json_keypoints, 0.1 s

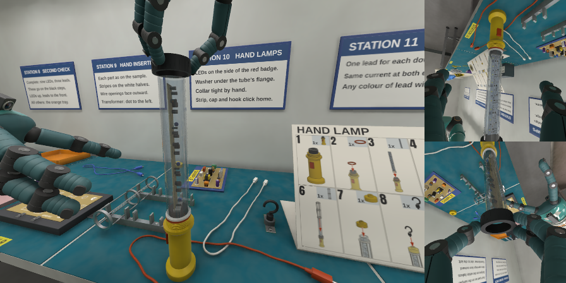R 429 44 355, 33 49 -81, -77 64 7, 46, tips 0 -29 146, 12 34 147, -12 34 146. L 397 155 208, 28 -82 -50, 95 32 0, 126, tips 0 75 146, 12 -74 147, -12 -74 147. Base. Camera 201 -1 284, 98 -1 -20, -1 -100 0
{"right": {"points": [389.1, -15.0, 451.9, 454.3, 22.5, 352.8, 403.9, 64.6, 357.4], "thumb": [0.0, -29.0, 145.7], "index": [11.5, 33.6, 146.6], "middle": [-11.5, 34.1, 146.1]}, "left": {"points": [364.1, 253.0, 268.8, 466.5, 178.3, 208.2, 328.1, 131.3, 208.5], "thumb": [0.0, 75.4, 146.0], "index": [11.5, -74.4, 146.9], "middle": [-11.5, -73.9, 146.7]}, "base": [0.0, 0.0, 0.000]}

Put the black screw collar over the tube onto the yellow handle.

{"right": {"points": [388.7, -15.0, 440.3, 448.3, 27.8, 341.9, 409.0, 60.7, 345.9], "thumb": [0.0, -26.6, 145.2], "index": [11.5, 30.7, 146.5], "middle": [-11.5, 34.0, 146.2]}, "left": {"points": [364.0, 252.8, 268.9, 466.4, 178.1, 208.4, 328.1, 131.2, 208.6], "thumb": [0.0, 74.5, 146.1], "index": [11.5, -74.3, 147.0], "middle": [-11.5, -74.0, 146.9]}, "base": [0.1, 0.1, 0.000]}
